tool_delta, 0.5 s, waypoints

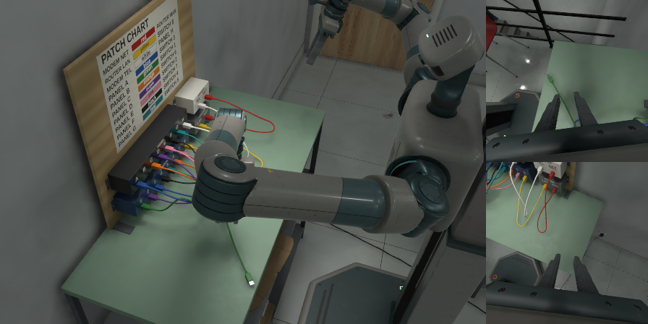R 252 784 1412, -31 95 2, 9 1 100, 34. L -24 914 786, -2 91 -41, -100 -1 4, 36. Base. Camera 1054, 1 67 74, 100 -2 0

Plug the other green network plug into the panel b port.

R500499499 L544444578520500459500 B500500500
